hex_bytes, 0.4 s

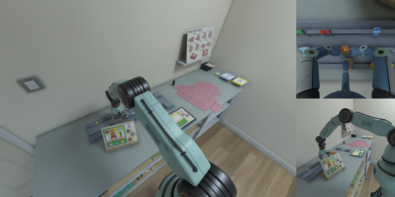R -231 724 546, 1 100 0, -100 1 -5, 33, tips 0 -24 132, 21 12 132, -21 12 133. Base. Camera 769, 0 68 73, 100 0 0

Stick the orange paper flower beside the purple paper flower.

8007F58CD8018007E2C48800800800800800800800800800800800800
